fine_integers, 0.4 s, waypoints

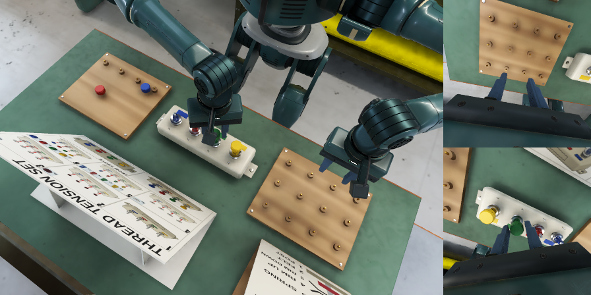R 451 49 97, 0 0 -100, 62 -78 0, 33. L 406 329 129, -1 0 -100, 1 -100 0, 42. Base. Camera 734 225 706, -38 -21 -90, -53 85 3
45077,4881,9670,-29624,-10362,-2,3257,40643,32866,12941,31370,127,-106,4236,0,0,0

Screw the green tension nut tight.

45046,4911,9576,-28026,-14211,74,1811,40631,32871,12947,31365,134,-110,4236,-20,-12,1
